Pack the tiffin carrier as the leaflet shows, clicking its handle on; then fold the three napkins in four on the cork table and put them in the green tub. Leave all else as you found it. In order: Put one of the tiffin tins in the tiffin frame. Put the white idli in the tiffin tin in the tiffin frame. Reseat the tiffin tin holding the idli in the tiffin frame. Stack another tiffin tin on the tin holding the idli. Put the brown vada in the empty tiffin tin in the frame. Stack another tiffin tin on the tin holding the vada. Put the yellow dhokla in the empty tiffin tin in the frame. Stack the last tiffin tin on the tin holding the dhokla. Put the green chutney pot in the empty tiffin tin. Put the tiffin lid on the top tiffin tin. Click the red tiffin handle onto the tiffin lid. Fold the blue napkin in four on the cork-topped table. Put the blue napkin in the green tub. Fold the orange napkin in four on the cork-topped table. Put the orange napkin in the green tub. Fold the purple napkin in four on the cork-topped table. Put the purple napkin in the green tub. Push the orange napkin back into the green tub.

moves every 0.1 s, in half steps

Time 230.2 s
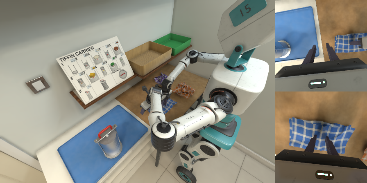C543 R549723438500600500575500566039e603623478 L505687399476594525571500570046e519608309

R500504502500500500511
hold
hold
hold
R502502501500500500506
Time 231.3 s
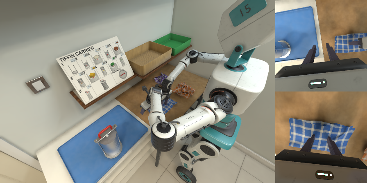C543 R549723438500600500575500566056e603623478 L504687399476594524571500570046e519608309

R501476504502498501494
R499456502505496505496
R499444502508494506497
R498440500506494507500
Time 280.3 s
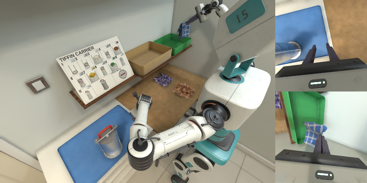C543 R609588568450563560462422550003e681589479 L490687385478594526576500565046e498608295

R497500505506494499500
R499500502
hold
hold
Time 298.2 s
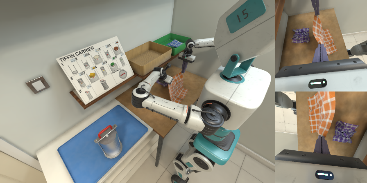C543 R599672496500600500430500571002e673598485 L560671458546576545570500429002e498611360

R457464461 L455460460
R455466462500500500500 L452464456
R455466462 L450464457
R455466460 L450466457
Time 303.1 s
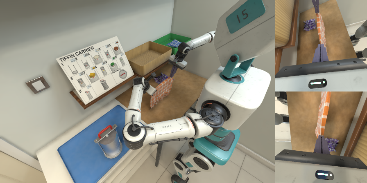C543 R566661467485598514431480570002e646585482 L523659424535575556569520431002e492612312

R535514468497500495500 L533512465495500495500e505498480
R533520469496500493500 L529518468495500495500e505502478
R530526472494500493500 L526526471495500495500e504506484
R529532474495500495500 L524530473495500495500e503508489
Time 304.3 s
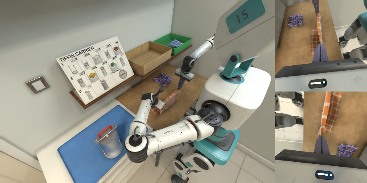C543 R582683451495600504430494571002e647593485 L539681408542576549570506429002e495617303

R520540483497500497500e492510502 L517542479495500497500
R518542483497500497500 L516540482497500497500
R516542484497500497500 L514542482497500497500
R517542485497500495500 L515544484
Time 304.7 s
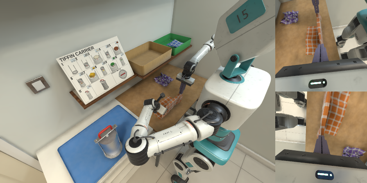C543 R586692447497600502430497571002e645596486 L543690404544576547570503429002e495620302

R517542485 L515542484496500499500
R514542488499500496500 L509540487495500497500
R507540496 L503538495
R492536510498500499500 L491536506
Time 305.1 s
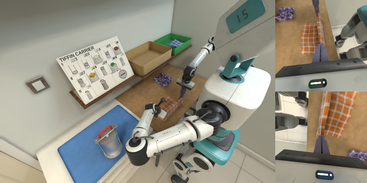C543 R588701445500600500429499571002e642602487 L544699403546576546570500429002e495623303

R481532521 L480532517
R476530527 L473532525498500500500e491506531
R476530529 L472530528
R474528529 L470528528
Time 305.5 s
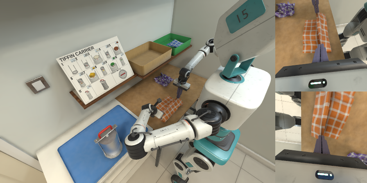C543 R582708450500600499429500571002e639606487 L539706408546576545570500429002e494626309

R472528530 L469526526
R472526530 L470526528
R472526530 L470526528
R474524527e476508494 L471524526
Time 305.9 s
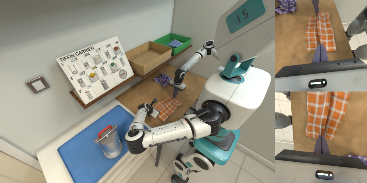C543 R576714456500600499430501571002e636610486 L533712414546576545570500429002e493629315

R475520525e480506495 L475520523
R483512521 L482514517
R491508513 L488508509
R496504507 L495504503
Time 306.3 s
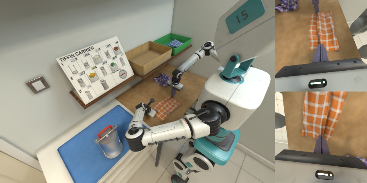C543 R573717460500600499429500571002e633611486 L530715417546577545570500429002e493632318

hold
L498500500
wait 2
R499502504 L497500503
R498504509 L494504510
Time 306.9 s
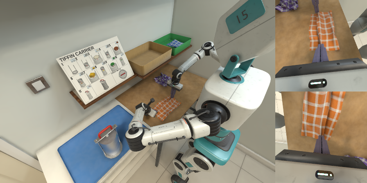C543 R573717460499600500429500571002e633612486 L530715418546577545570500429002e493632319

R498508515 L492508516
R497510521 L491508521
R495512522 L491510523
R495514520 L491514521
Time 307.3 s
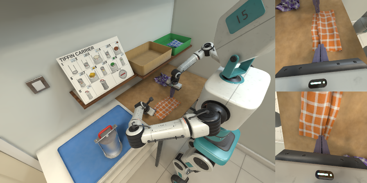C543 R572719464500600499430500571002e633613486 L528717422546576545570500429002e493634323

R496516516 L490516517
R495516512 L490518511
R496512507 L493514506
R497508505 L495508503
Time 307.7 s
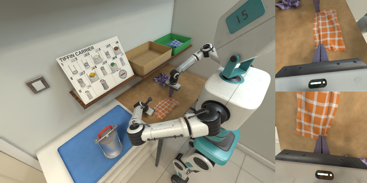C543 R571722466500600499429500571002e632615486 L526720425546576545570500429002e494636327

L498504500
hold
hold
R500500502502500500512 L498502499500500500512
R499500502502500500520 L496502501500500500519
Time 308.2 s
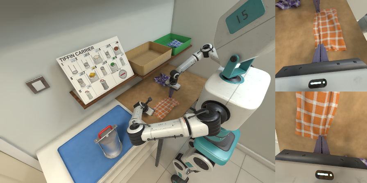C543 R570723467499600500430500571002e632616485 L526721425546576546570500429002e494637327

R495500505 L493500504
R491500506500500500527 L493500506500500500512
R493500506 L494500508
R493500506500500500507 L496500507500500500507e499494513
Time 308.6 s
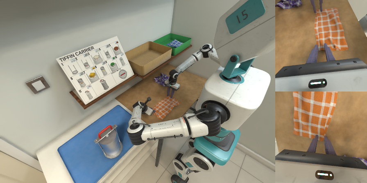C543 R569723468500600500430500571029e631616485 L525721427546576546570500429029e494637328

R493500504 L495500505e499494513
R493500504500500500507 L495500505500500500507e500500508
R495500505 L495500505
R495500505 L493500506
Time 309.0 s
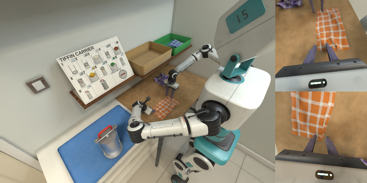C543 R568723469500600500430500571043e630616485 L523721428546576545570500429043e494637329

R495500505 L495500505
R495500505 L497500505
hold
hold
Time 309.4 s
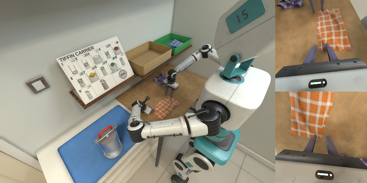C543 R567723470500600500430500571043e630616485 L523721429546576546570500429043e494637330

hold
R500502500 L500502500
R500504500 L498504500
R498504500 L498504500
L498504500
R497506503 L493504506
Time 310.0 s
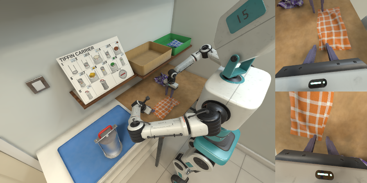C543 R567723470500600500430500571043e630616485 L522721429546576546570500429043e494637331

R495506503 L490504511
R495506505 L488504511
R495504505 L488504511
L490502509
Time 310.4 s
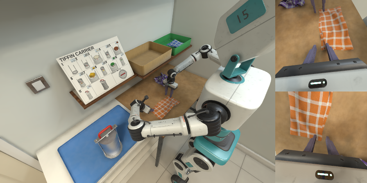C543 R566723471500600500430500571043e629617485 L520721431546576545570500429043e495638333

R499500502 L491500506
R499488502 L495488505
R499476502 L499476502
R500466500 L500466500
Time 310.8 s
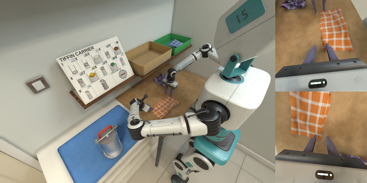C543 R566719471500600500430500571043e630615485 L519717432546576545570500429043e494637333

R502464500 L498464500
R500476500 L500476500
hold
hold
hold
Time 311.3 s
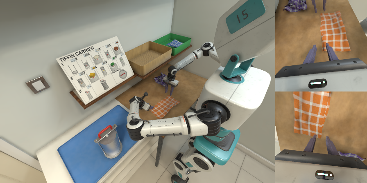C543 R566715471500600500430500571043e631612485 L519713432546576545570500429043e493634332

R497500495500506500500 L499498494498500500500
R492496485500514500500 L497494486497500503500
R488494476498522500500 L495488479495500505500
R484492469499528502500 L493484471495500505500
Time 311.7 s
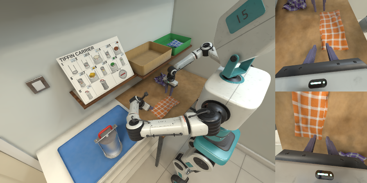C543 R564714468500600500437500578043e630612485 L519712429544578544570500429043e493632330

R481490464500532502500 L493484465493500506500
R479490464500534502503 L493484463493500506500
R481490464500534502500e472488488 L491482465493500506500
R481490464499534502500 L491482465493502506500
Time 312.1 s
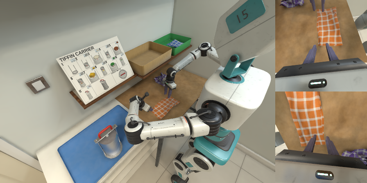C543 R560712460498600500459499591046e624611483 L517708421540582540571500429043e492626324

R480490462499536502500 L493482463493502506500
R480492462498536500500 L493482463494500508500
R478488462500534502500 L493482465494500508500
R481488464500534502500 L491482463491500506497
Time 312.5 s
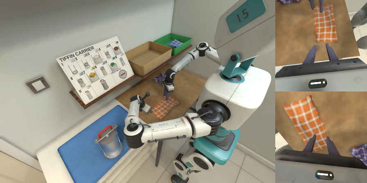C543 R555710452497600501485499599046e619610480 L515704413535586536570501429043e492622317

R481490464499534502500 L491482463491500506497
R481492464499534502500 L493482465493500506500
R481490464500536502500 L493482465493500506497
R478490462500536502503 L491482463493500506500
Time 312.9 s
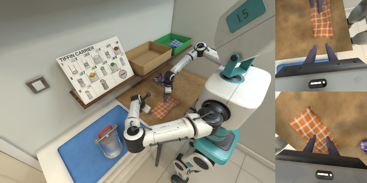C543 R551708444496600501512499599046e613609477 L513700405531590531571500429040e492618312

R478492462499534502500 L491480463493502506500
R479494464499534502500e469494477 L493482465493502506500
R475500465500534502500 L491482465493500506500e504484476
R468506465502534501500 L491482463491500506500
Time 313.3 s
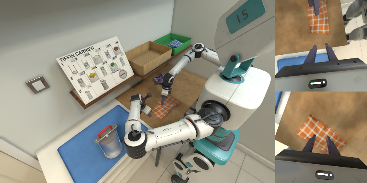C543 R546707435495600503538500593049e606608471 L511696397527593527570500429040e494616306

R467512465504534501500 L493480463491500506500
R465516466504534501500 L493482465493500506500
R465516466504536501500 L491482465494500508500
R467516465503534503500 L491482463494500508500
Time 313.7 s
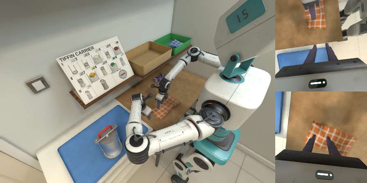C543 R538710427496600507562497579049e596611462 L509691389521595522570500429040e496613300

R469514468503530503500 L492482467493500506500
R473512474502528501500 L495484470493500504500
R479508481502520501500 L495490479495500503500
R486506487502512501500 L497494486
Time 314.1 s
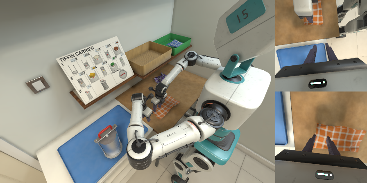C543 R532712421496599510576496564049e590614454 L508688382518597518570500429040e497613296

hold
hold
R500500500500500500500
L500500500
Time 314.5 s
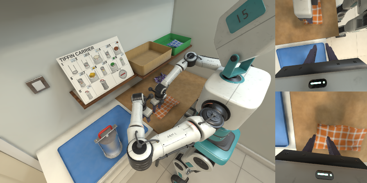C543 R531713421497599511578496562049e589614453 L508688382517597517570500429040e498612295

hold
R500504498498500499500
R499510496495500497500
R500518492495502495500
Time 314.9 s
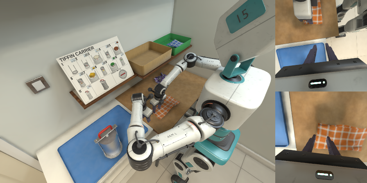C543 R531714420498600508578496562049e589616453 L508687381517597517570500429040e498612295

R498522490493502496497
R498526490492502494500
R498528490492502494500
R500528492
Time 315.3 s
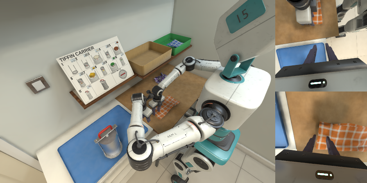C543 R531720418503600503579496561046e588622451 L508687381517597517570500429040e498612295

R500524498498500499500
R500518500
R500512500
hold
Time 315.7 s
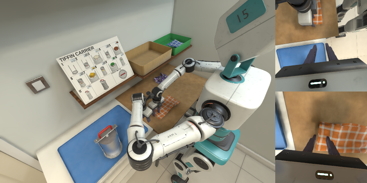C543 R531723418503600502579496561045e588624450 L508687381517597517570500429040e498612295

hold
hold
R500506500500500500495
hold
hold
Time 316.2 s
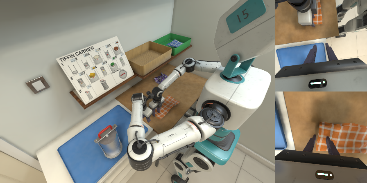C543 R531723418502600502579497561045e588624450 L508687381517597517570500429040e498612295

hold
R502506501
R502506501
R503506503501500498495
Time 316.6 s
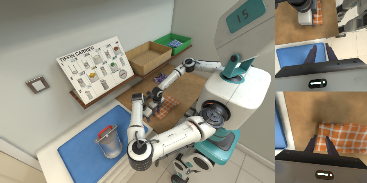C543 R531723418502600502579497561040e588624450 L508687381517597517570500429040e498612295

R505506505
R508506506502500500494
R510506508
R508506506501500498493
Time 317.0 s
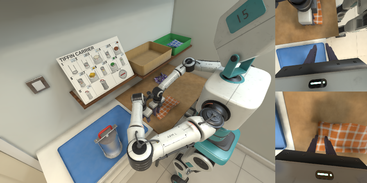C543 R531723418502600502579497561030e589624451 L508687381517597517570500429040e498612295

R508506506
R507506504500500500496
R508506506
R507506504500500500494
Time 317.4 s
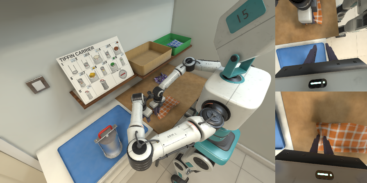C543 R532723419502600502579497561018e589624452 L508687381517597517570500429040e498612295

R508508506
R507508504500500500494
R510508506500500498494
R510508508
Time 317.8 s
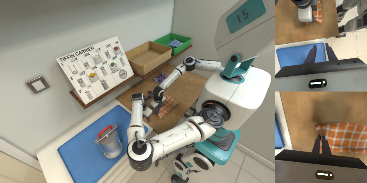C543 R533723420502600502579497561009e590623453 L508687381517597517570500429040e498612295

R511508510
R510508508
R508508506
hold
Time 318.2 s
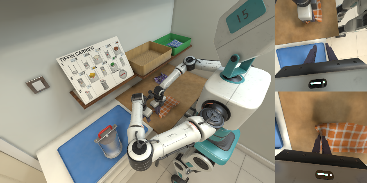C543 R534723420502600502579497561009e590623454 L508687381517597517570500429040e498612295

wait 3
R505504505
R505500505
R503498503
R500496502
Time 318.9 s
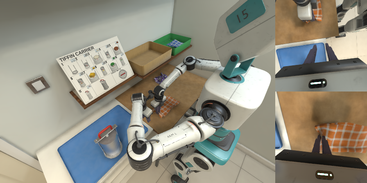C543 R535723421503600502579496561009e591623455 L508687382517597517570500429040e498613295

R500496500
hold
hold
hold
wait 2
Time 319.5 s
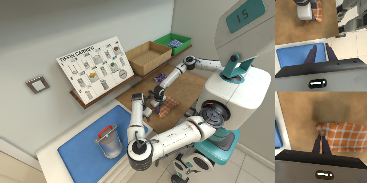C543 R535722421503600502579496561009e591622455 L508687381517597517570500429040e498612295

R503494503499500502500
R508488506497500505500
R513480511496500507500
R516474515494498508500
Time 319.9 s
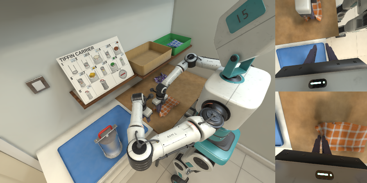C543 R537719423499600500579501561009e594620459 L508687381518597517570500429040e498612295

R518470516494498508500
R521472517492498508500
R521472519492500508500
R523472519494500508500
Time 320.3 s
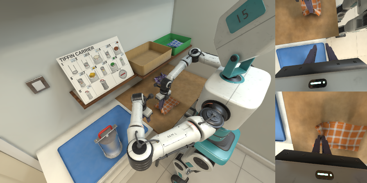C543 R541712427492599494578510562009e602615469 L508687382518597517570500429040e498612295

R524472521494498508500
R521476519493498506500
R513486511495500503500
R505496503498500500495
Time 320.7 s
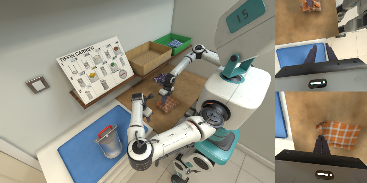C543 R545708430488599490577516562003e611612475 L508687382517597517570500429040e498612295

hold
hold
hold
hold
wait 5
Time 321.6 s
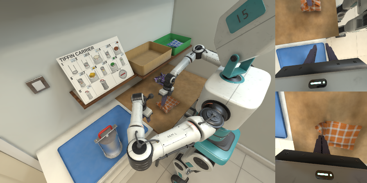C543 R545708430488599490577515562002e611612475 L508687381517597517570500429040e498612295

R511492510497500505500e519488512
R524482521494498508500 Le500500500
R529478526492498508500
R527484524494498508500
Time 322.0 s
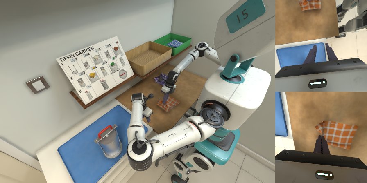C543 R549705434483598486575521562002e619609480 L508687382517597517570500429040e498612295

R527490524494498508500
R529494526492498508500
R531500525492498508500
R531506525492498508500
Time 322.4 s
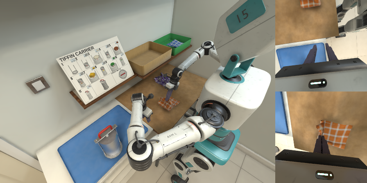C543 R556704439477595481573530562002e632610485 L508687381518597517570500429040e498612295

R529510526492498508500
R529512524492498508500
R527516524492498508500
R527520524492498508500
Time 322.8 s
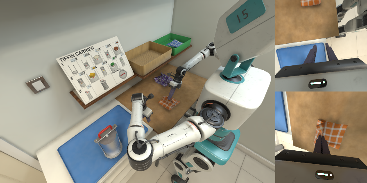C543 R562706445471592475570538561002e645614488 L508687381518597517570500429040e498612295

R527520524492500510500
R526522522492500510500
R524524521492498508500
R521526519492498508500
